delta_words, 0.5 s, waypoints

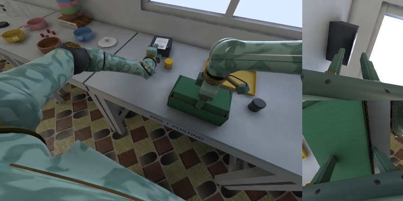R 202 401 300, 6 99 12, -43 13 -89, 79. L 27 418 643, 24 14 96, 2 -99 14, 36. Base. Camera 499, 0 82 57, 100 0 0

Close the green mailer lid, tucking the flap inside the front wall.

R down 14 near 1 tipnear 7 tipleft 3 close 1 L down 1 B500500500
